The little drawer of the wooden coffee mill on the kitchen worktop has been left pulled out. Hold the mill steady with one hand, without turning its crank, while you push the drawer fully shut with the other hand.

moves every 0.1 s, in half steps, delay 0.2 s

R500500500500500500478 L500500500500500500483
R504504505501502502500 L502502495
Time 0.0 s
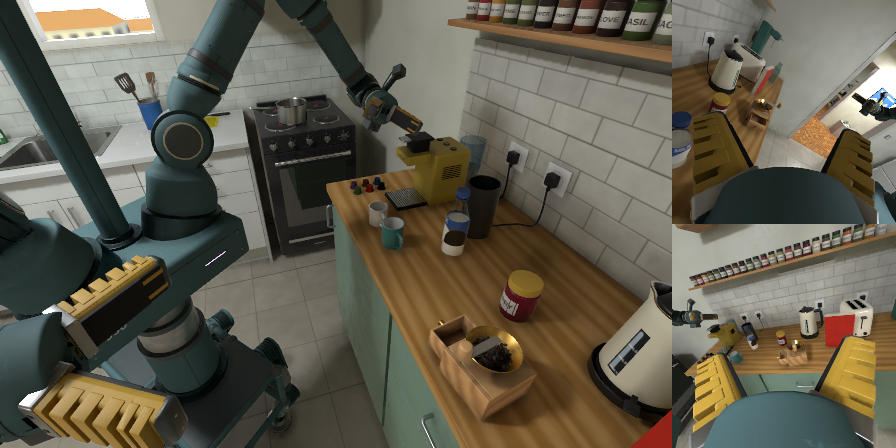C536 R466549287590507543543507410087e374483295 L527563429532511406416457466087e461492454

R509512511502504504460 L506506489503500501466
R519524524503506507460 L513514475504500505500
R530538539505510511460 L520522461507502506475
R541548554505514515460 L529528446510502507500
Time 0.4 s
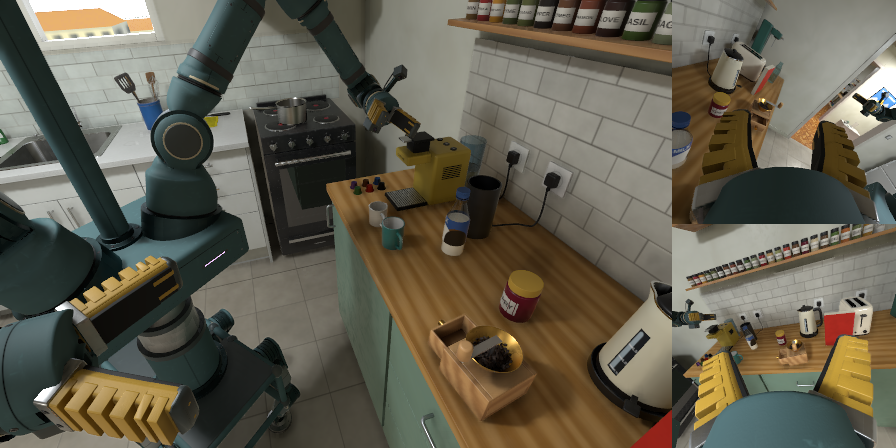C536 R468552290591509541540509409063e375484295 L528564426532513406417456466055e462492454

R549558566506518519460 L535532436512502508479
R551562572506520519460 L538534433513502510500
R549564572506520519460 L538532433513502510500
R549562572507520521461 L540530432513500510500
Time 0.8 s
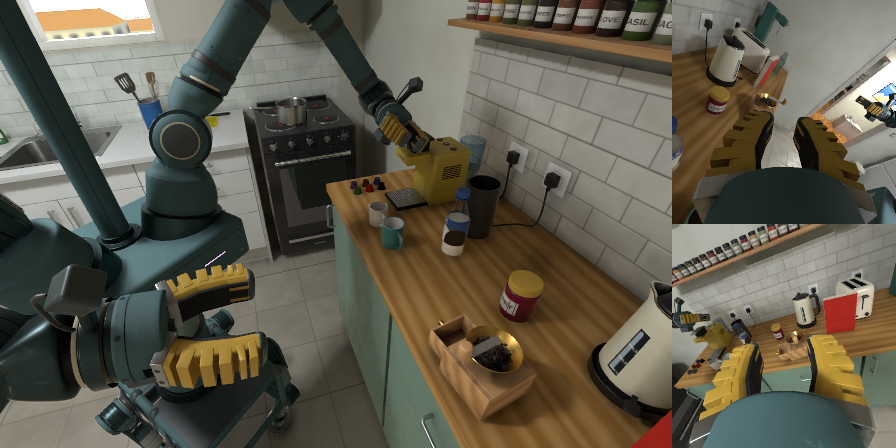C536 R478563302593518531528517406040e384485296 L535570414529522407419454464022e467495451

R550562574509520520500 L542530431512500508500
R548560575508520518500 L543528433512500508500
R549562577507522521500 L543530433511502510500
R540550561505518517500 L534524444510502509500
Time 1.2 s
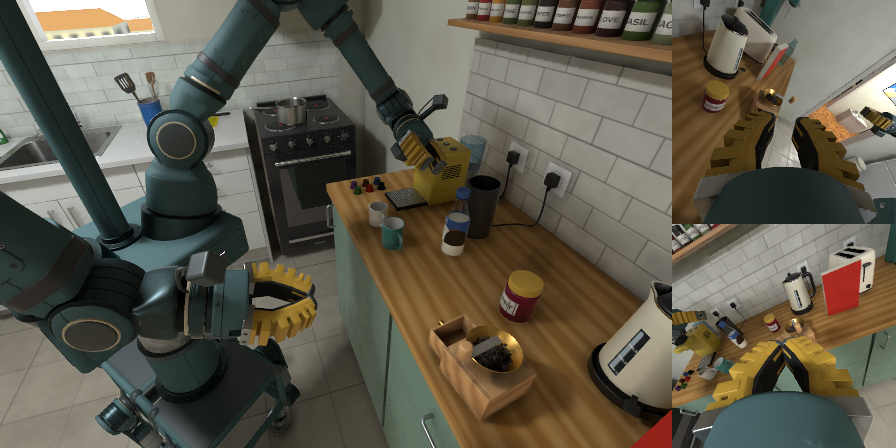C536 R489576318593530519512526404000e401489300 L544577399526532409421453461022e474498446

R528536544506512513500e554510548 L524516459509500505500
R519526529504510509500e545500563 L517510473506498504500
R516522528503508507500e548492599 L516508476503500503500
R520524531501508508500e550494633 L517512475503500503500
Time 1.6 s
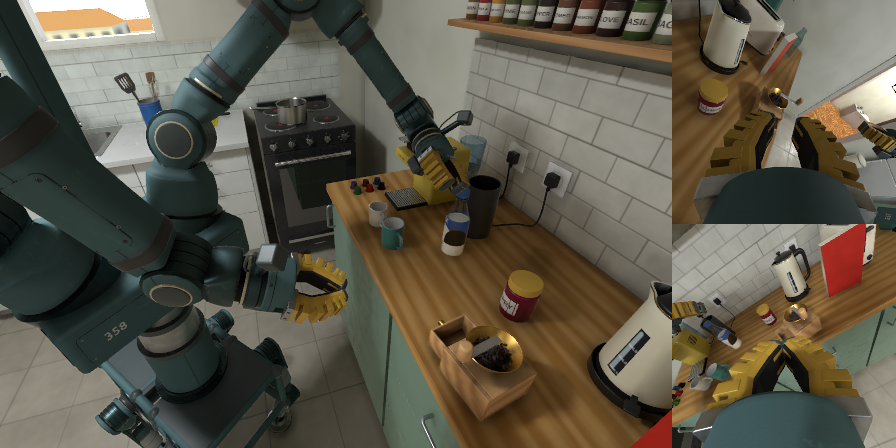C536 R495585328591539512499530405000e414491311 L549581390524539411423451458022e479501441

R523526532501508508500e546502659 L517512475506500504500
R521526532503510507500e541518679 L518514470506500504500
R523526533504512509500e533534684 L519514468506502504500
R525528537504512509500e522548676 L520516467506502504500
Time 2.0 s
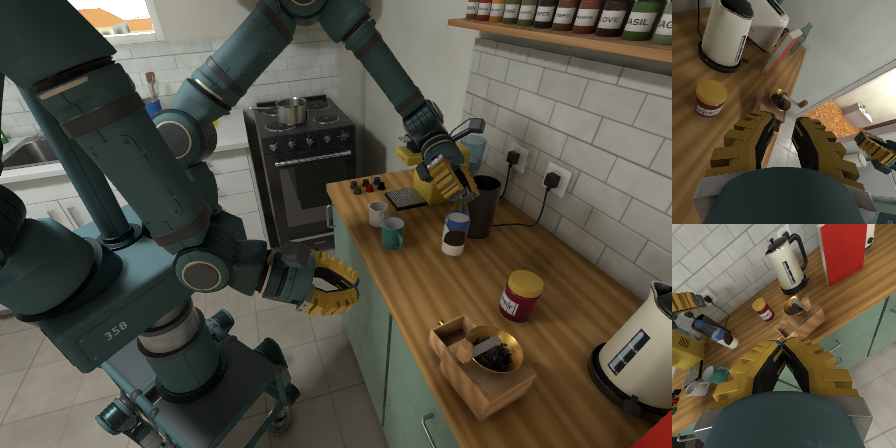C536 R499590335590544508493531405000e424491342 L553583384523542412424451457022e482504438

R530534544503512512500e513566669 L524518461507500506500
R537546556505516515500e506588672 L529524446510500507500
R547556567505520517500e500594649 L535530435510502509500
R551562572508520518500e501582602 L537536434512502508500
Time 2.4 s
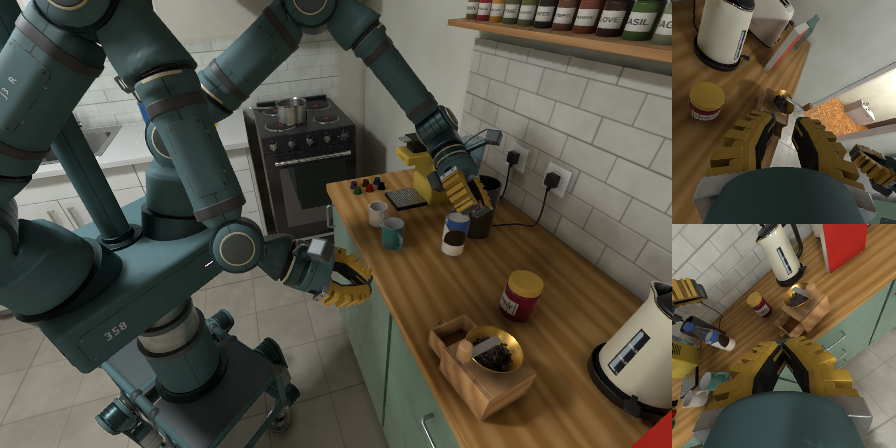C536 R506597344586551501482533407000e427504377 L558587375520548414426450455022e487508432

R552568573509520520500e505572567 L535540430513502510500
R551566567507520521500e511564545 L527542432513500510500
R553568566507520521500e519564529 L522548431513500510500
R557568560506520519500e530556504 L518552437512500508500
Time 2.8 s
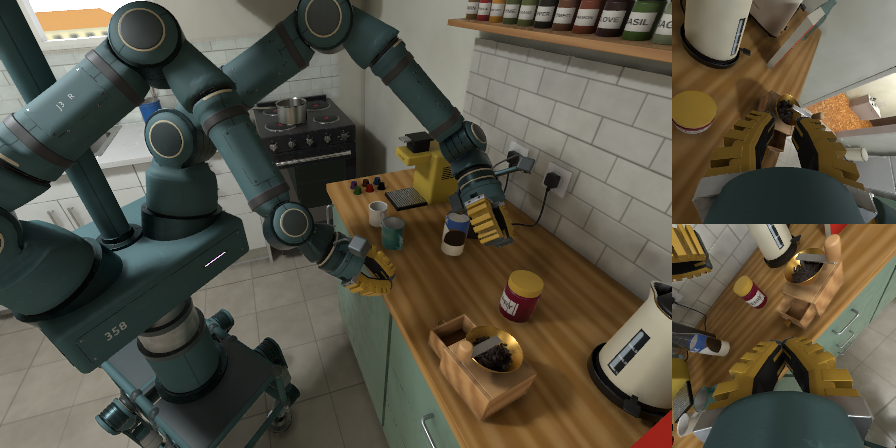C536 R517611359577563493464534413000e428520394 L565595361515556419429449452022e494516420

R560574552506520519500e544552476 L512556438512502508500
R558568533508518518500e555542450 L505554447510502509500
R547554517506514515500 L498546460508500508500
R534534503504510509500 L496532476506500504500
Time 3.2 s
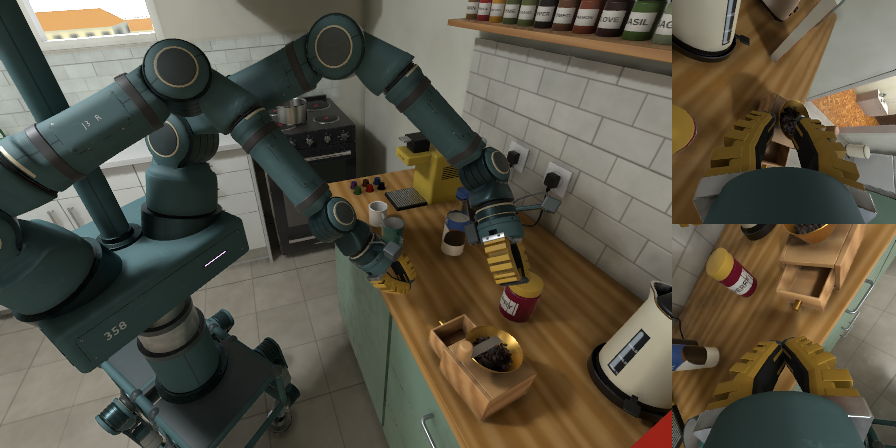C536 R529625369567573486448532421000e437531390 L568606349510564423431449449022e498525409

R521520497502506505500 L496518486
hold
L499502498
R498500501
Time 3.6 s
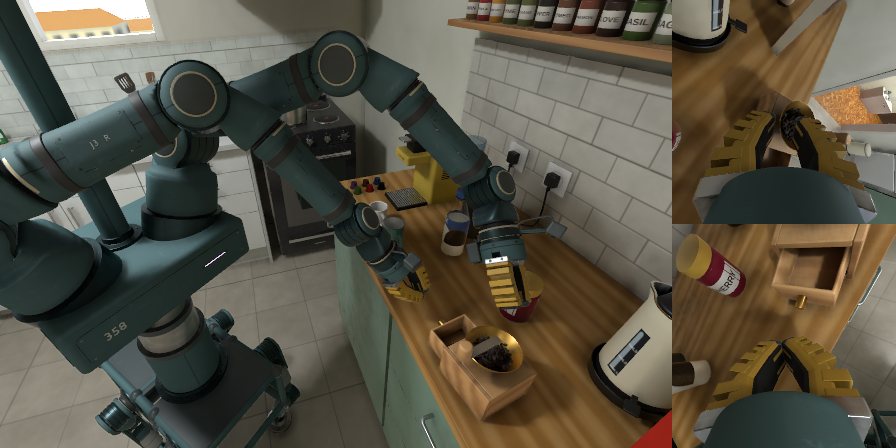C536 R534630370562577484443531424000e443534381 L567611345509566425432449447022e499528405

hold
R502502499 L499504498
R504504498 L498518490502500499500
R507510497 L495530483
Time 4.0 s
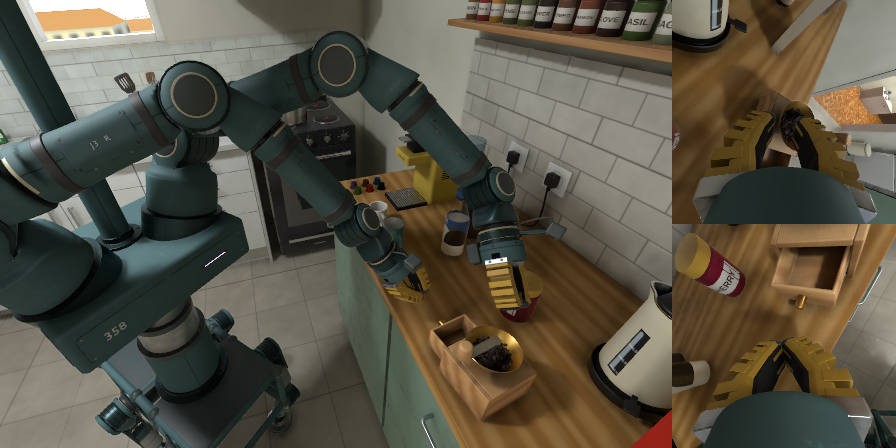C536 R534630370562577484443531424000e443534382 L567611345509566425432449447022e499529405

R512516497 L495536478
R517522495 L495536478
R521526493 L496532480
R522528490 L494526481
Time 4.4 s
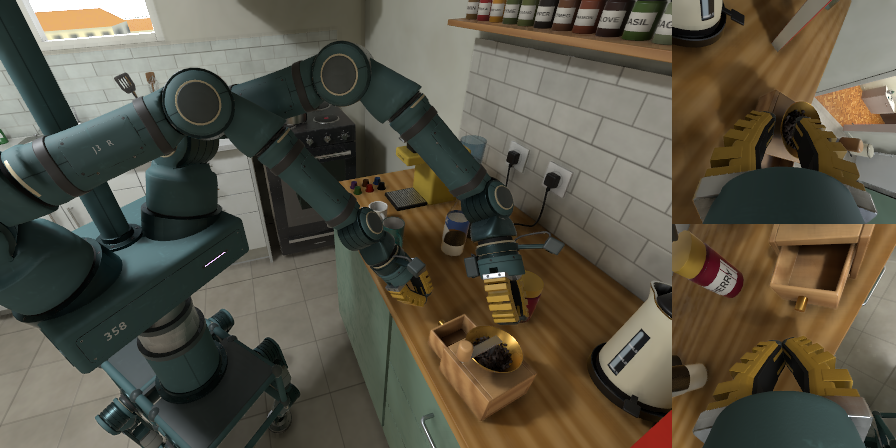C536 R536633369562577484443531424000e445537380 L566618341509566426432450447022e500533403

R521526489 L495520485
R517518488 L496514491500500500478
R510512489 L498508495
R506504493 L498504496
